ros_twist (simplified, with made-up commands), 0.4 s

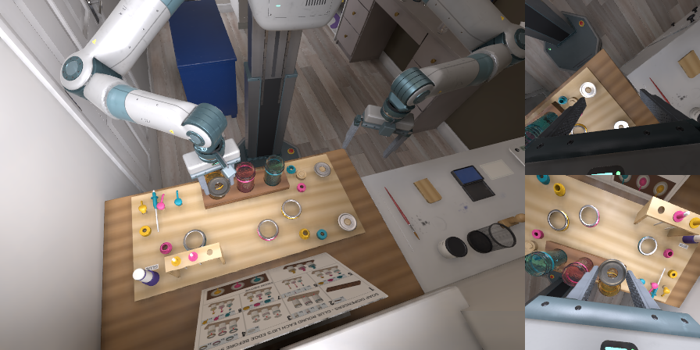R 502 -303 1021, 1 0 -100, 26 -97 0, 66. L 449 199 1020, 0 0 -100, 42 91 0, 128. Base. Camera 838 -274 1656, -47 15 -87, 20 98 5

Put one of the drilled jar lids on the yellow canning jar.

right_twist: {linear: {x: -0.021, y: -0.007, z: -0.023}, angular: {x: 0.00, y: 0.00, z: 0.00}}
right_gripper: {position: 0.064}
left_twist: {linear: {x: 0.000, y: -0.001, z: 0.000}, angular: {x: 0.00, y: 0.00, z: 0.00}}
left_gripper: {position: 0.128}
cmd_vel: {linear: {x: 0.000, y: 0.000}, angular: {z: 0.000}}
